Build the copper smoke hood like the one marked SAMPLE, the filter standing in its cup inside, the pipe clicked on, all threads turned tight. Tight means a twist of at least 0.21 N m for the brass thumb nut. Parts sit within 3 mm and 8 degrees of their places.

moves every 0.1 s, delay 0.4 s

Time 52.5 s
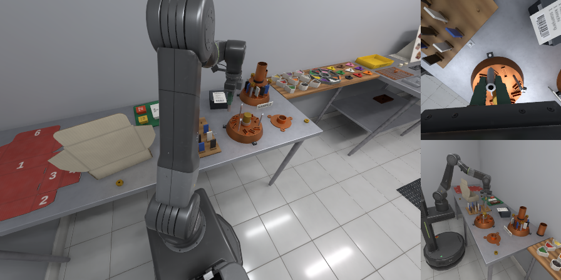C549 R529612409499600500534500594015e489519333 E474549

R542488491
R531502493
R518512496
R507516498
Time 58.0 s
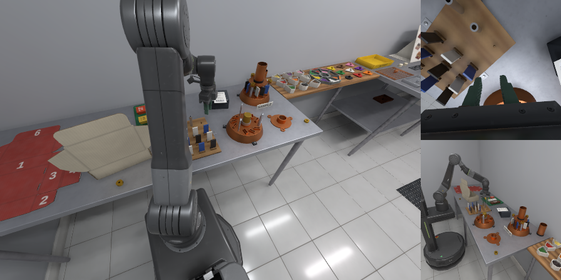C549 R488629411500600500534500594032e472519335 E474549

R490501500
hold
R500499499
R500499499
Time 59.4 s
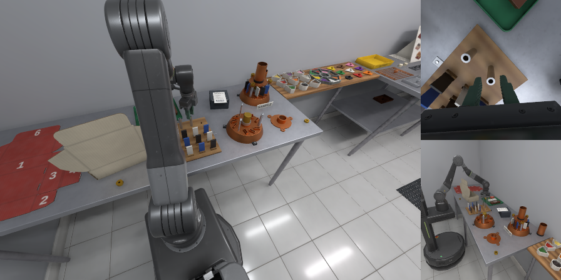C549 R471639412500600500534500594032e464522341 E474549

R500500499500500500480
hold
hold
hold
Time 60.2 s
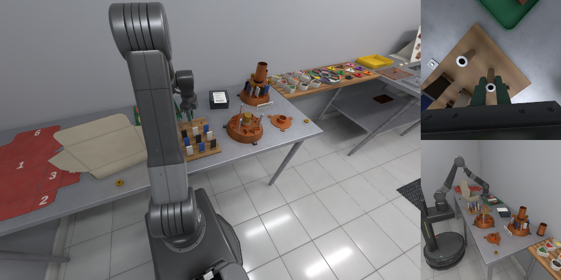C549 R471644412500600500534501594015e464524343 E474549

R500499499501500500497
R500499499501500500497
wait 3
R499489499
R501478499
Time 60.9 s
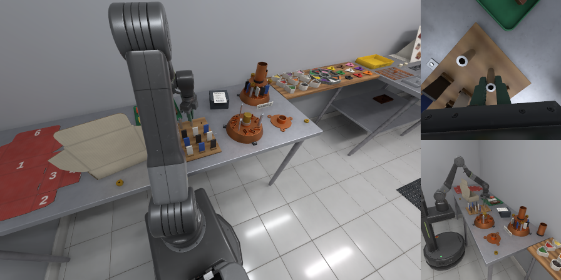C549 R471644412500600500534500594015e464524343 E474549

R507466500
R516460502
R533462505
R548469506
R555473508
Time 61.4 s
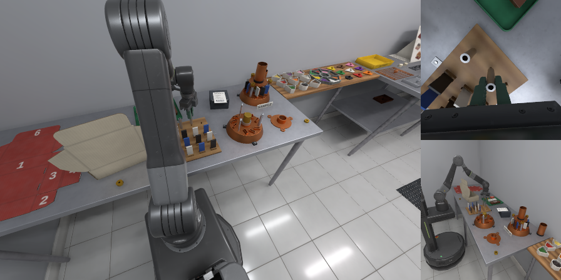C549 R472635412500600500534500594015e465521338 E474549

R557474508
R557474508
R557473508500500499500
R556473507
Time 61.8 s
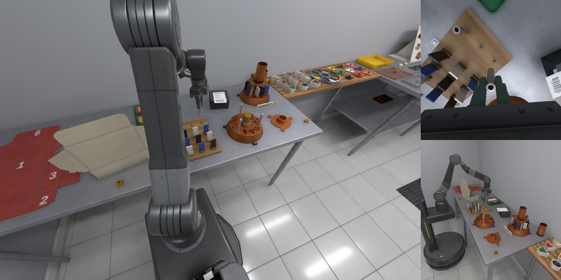C549 R491621415499600500534500594015e473519335 E474549

R556474507
R554475507
R549478507
R539491505
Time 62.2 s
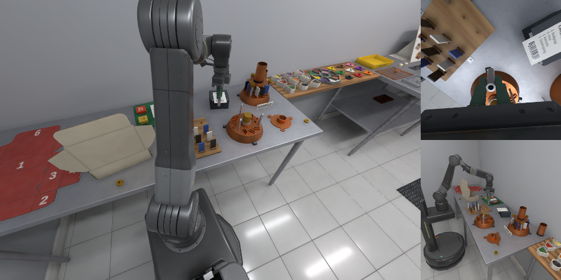C549 R513611419500600500534500594015e480520337 E474549

R527505503
R514514501
R504515500
R500510499
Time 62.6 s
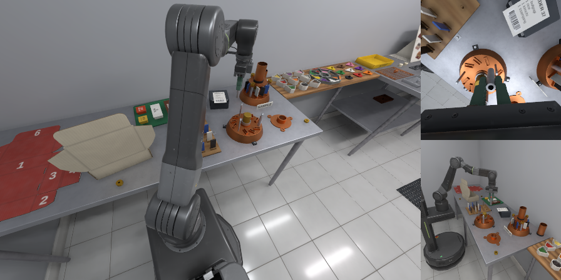C549 R535601422500600500534500594015e490524341 E474549

hold
hold
hold
R499505499
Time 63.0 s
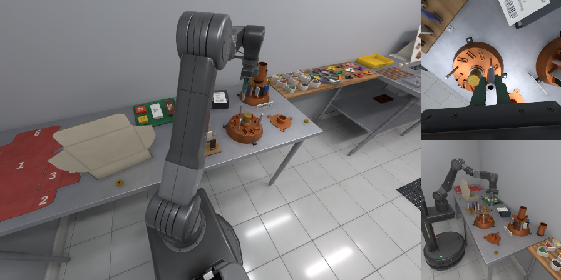C549 R541607423500600500534500594015e495528344 E474549

R499511499
R499511499
R499508499
R499509498
R499513498
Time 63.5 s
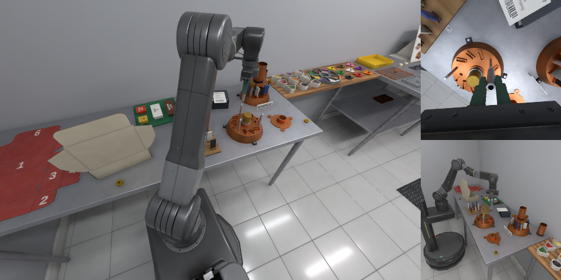C549 R541608423500600500534500594015e495528345 E474549

R500521499
R500528499
R500532499
R500531499
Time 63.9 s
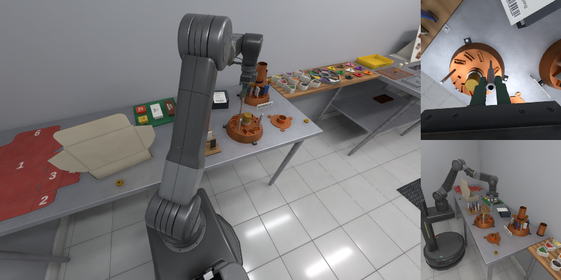C549 R541614423500600500534500594015e495529346 E474549

R499526498
R499518498
R500508499
hold
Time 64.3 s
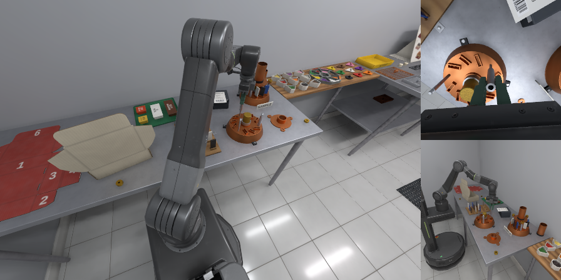C549 R541627423500600500534500594015e497533350 E474549

hold
R499499499500500500510
R499499499500500500509
hold
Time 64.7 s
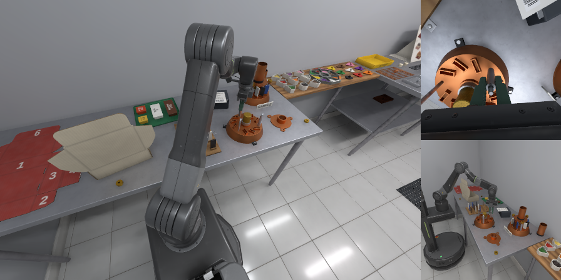C549 R541634423500600500534500594015e497534352 E474549

hold
hold
hold
hold
hold
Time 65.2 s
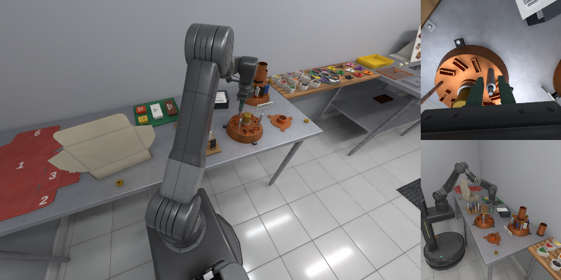C549 R541634423500600500534500594024e497534352 E474549

R500491499
R500481499
R498469498
R494464497500500500508
R483472495
R470485494
R457498491
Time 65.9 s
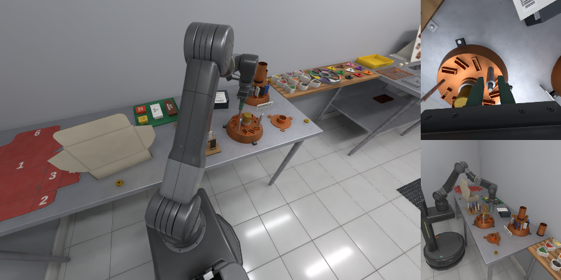C549 R541630423500600500534500594024e497533351 E474549

R448505489
R443508488
R442509488
R442509488
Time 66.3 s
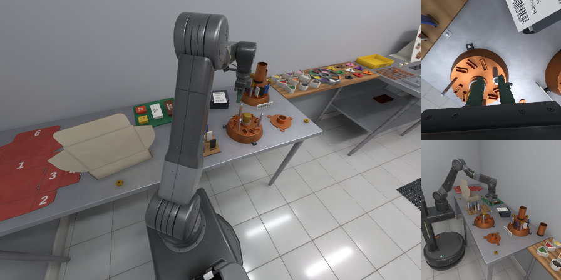C549 R534619421500600500534500594028e492527345 E474549

R442508488
R442508488
R443509487
R442509487
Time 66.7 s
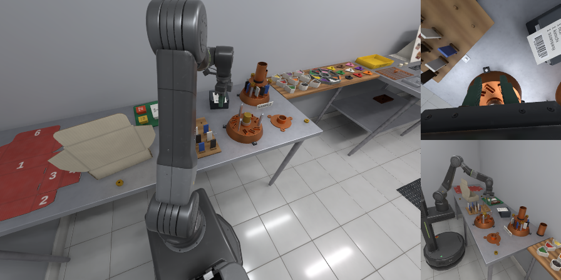C549 R510623417500600500534500594032e481522340 E474549

R443508488
R448508489
R456507491
R468504493
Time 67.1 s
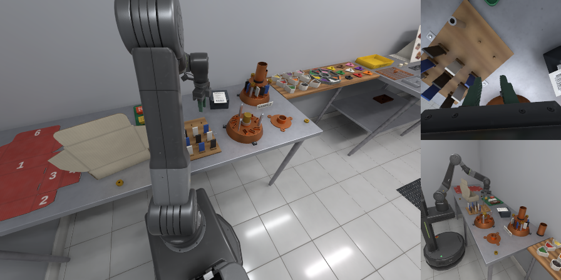C549 R481627412500600500534500594032e468518334 E474549

R480502495
R491501497
hold
hold
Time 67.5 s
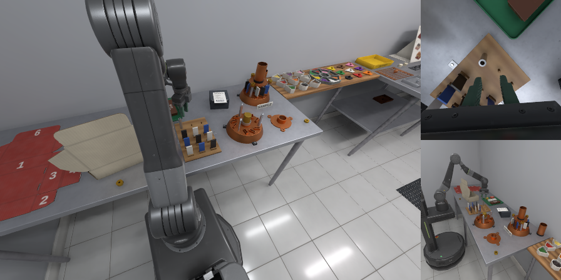C549 R462631408500600500534500594032e461518333 E474549

hold
hold
hold
hold
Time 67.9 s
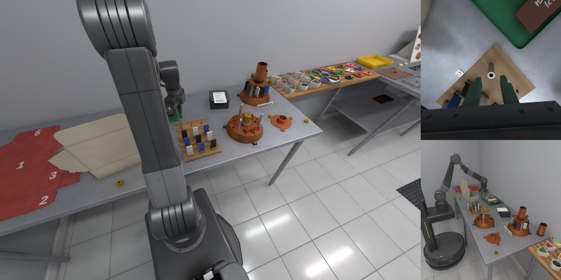C549 R457632407500600500534500594032e459518333 E474549

R501499499
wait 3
R500506499
R500513499
R500520499
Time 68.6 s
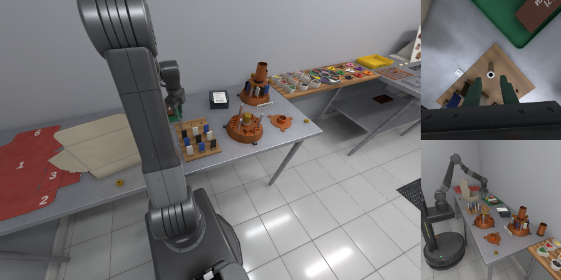C549 R457632407500600500534500594032e459518333 E474549

R500523499
R500520498
R500513499
R500506499
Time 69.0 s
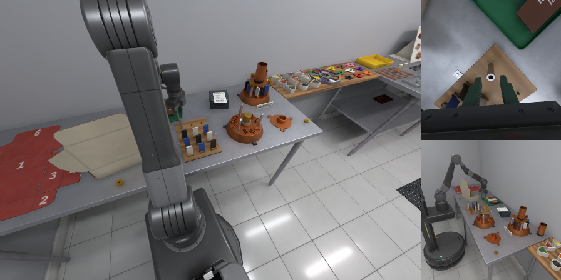C549 R457636408500600500534500594032e459519334 E474549

hold
hold
R500499499500500500479
hold
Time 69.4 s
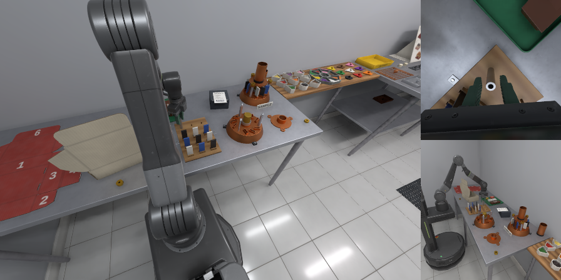C549 R457644407500600500534500594032e458522339 E474549

hold
hold
hold
hold
hold
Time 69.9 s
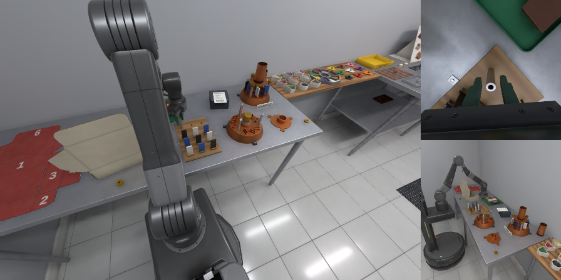C549 R457644407500600500534500594022e458522339 E474549

hold
R500490499
R501480499
R507469498
R515462496
R531464493
R546470491
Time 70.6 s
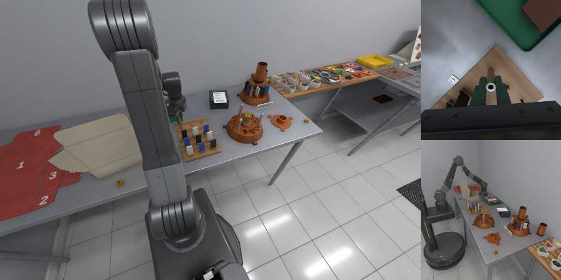C549 R457642407500600500534500594015e458522338 E474549

R553475490
R555477489
R555477489
R555477489
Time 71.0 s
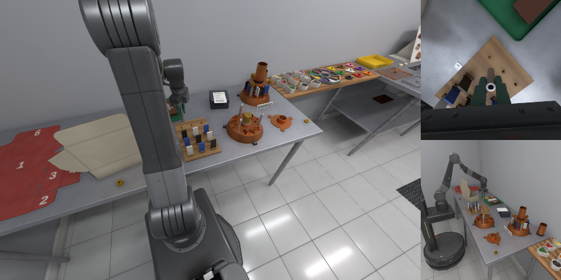C549 R464628406500600500534500594015e463516330 E474549

R555477489
R555477489
R555477489
R554478489
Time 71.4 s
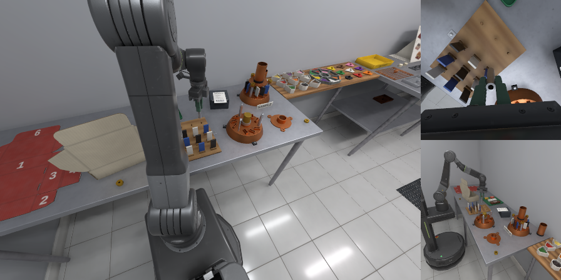C549 R488617401499600500534500594015e472513323 E474549

R552479489
R547483490
R536495493
R524508495
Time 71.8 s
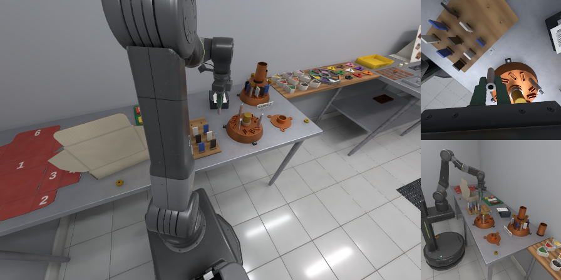C549 R515606396499600500534500594015e481512318 E474549

R512515497
R503516498
R500510499
hold
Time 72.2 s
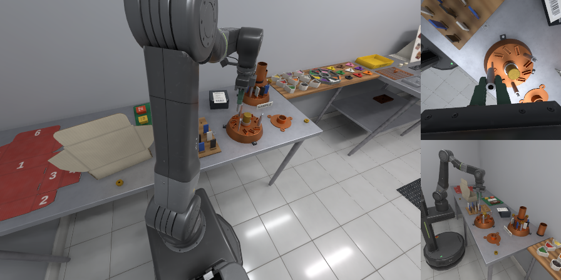C549 R532601393499600500534500594015e486512319 E474549

R499499499
hold
hold
hold
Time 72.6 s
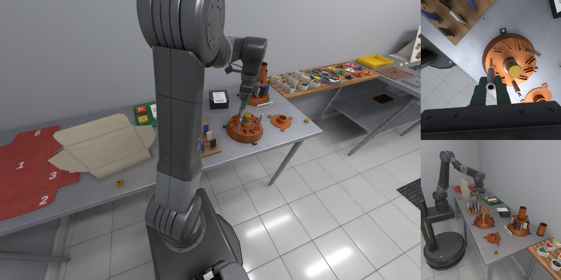C549 R536608392500600500534500594015e488513321 E474549

hold
R498499499
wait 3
R500506499
R500512499
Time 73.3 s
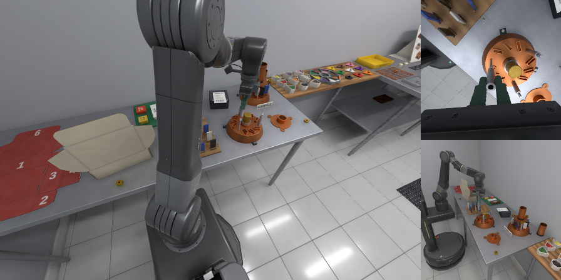C549 R535607392500600500534500594015e488513321 E474549

R500512499
R499508500
R499509499
R499513499
R499521499
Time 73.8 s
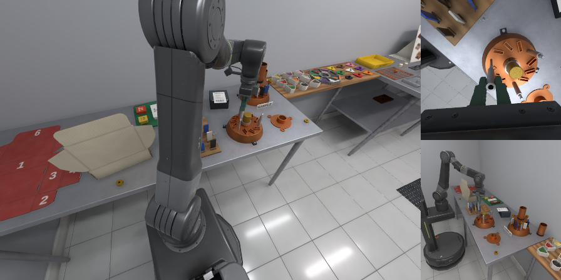C549 R535610392500600500534500594015e488514322 E474549

R499529500
R500533499
R500531499
R499525499
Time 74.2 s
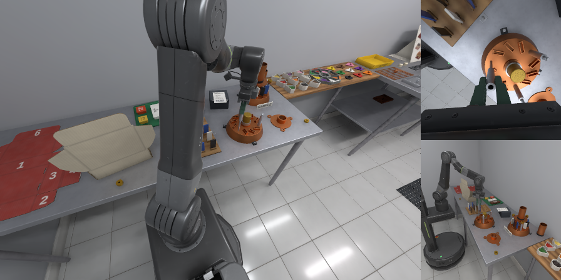C549 R535617392500600500534500594015e489515325 E474549

R499518499
R499509499
R500502499
hold
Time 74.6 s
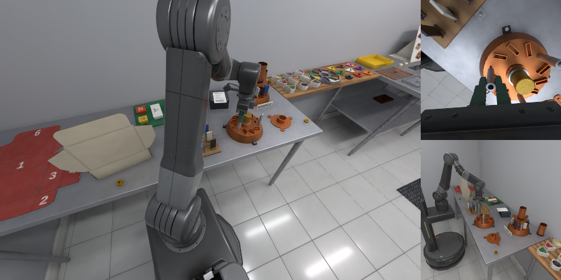C549 R535631392500600500534501594015e492519331 E474549

hold
R500500499500500500510
R500500499500500500509
hold
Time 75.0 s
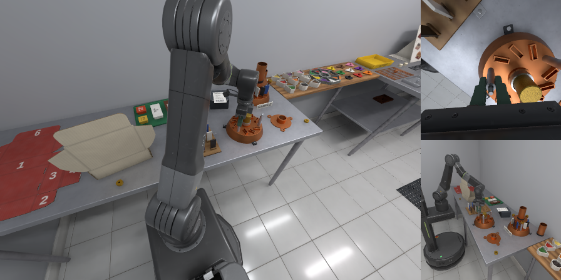C549 R535634392500600500534500594015e492519332 E474549

R499500499
hold
hold
hold
hold
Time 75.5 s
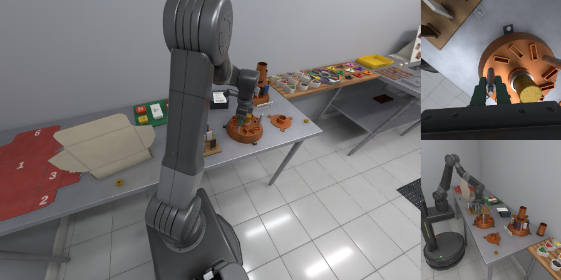C549 R535634392499600500534501594023e493519332 E474549

hold
R500491499
R499481499
R498469499500499500500
R495464498500497500497
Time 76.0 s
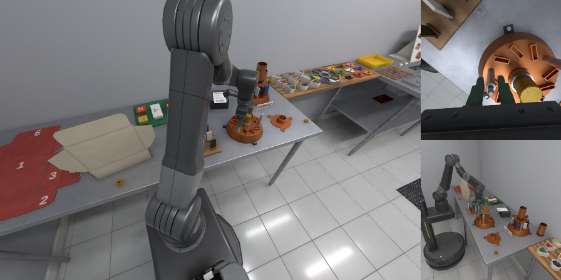C549 R535634392500600500534501594024e492519332 E474549

R486470496500493500500
R474482493500488500500
R463499490500482500500
R456513488500478500500
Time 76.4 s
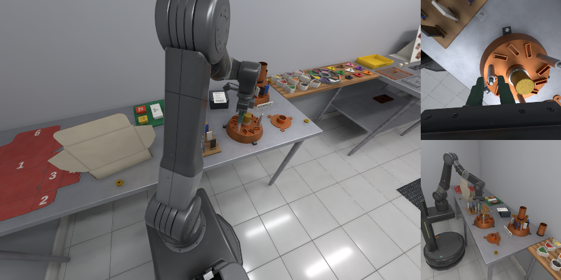C549 R534623392500600500532500595024e490516326 E474549

R452521488500476500500
R451522488500476500500
R456520488501479500500
R464516490501482501500
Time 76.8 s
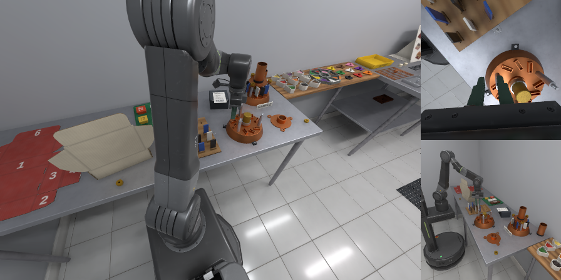C549 R522620389500600500511500599021e484513321 E474549

R474511493500487501500
R484507496500492500500
R492503497500496500500
hold
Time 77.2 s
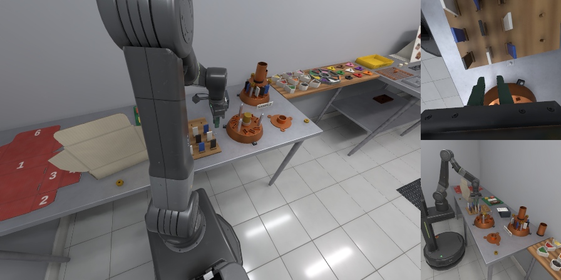C549 R503629384501600500478500597021e477511318 E474549

hold
R500500500
R500501500
R500506500
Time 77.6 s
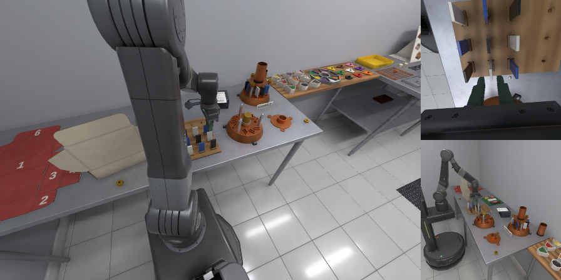C549 R497632383500600500467500594021e475511318 E474549

R500512499
R500519499
R500523500
R499520499
R499514499
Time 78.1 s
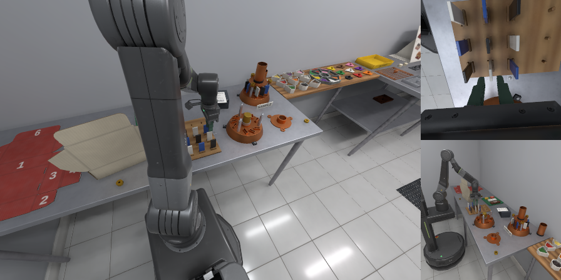C549 R497634383500600500467500594021e475512320 E474549

R500506499
R500501499
hold
R499499499500500500485
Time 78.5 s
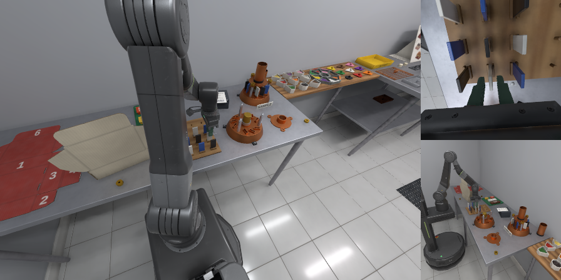C549 R497642383500600500467500594021e475514325 E474549

hold
hold
hold
hold
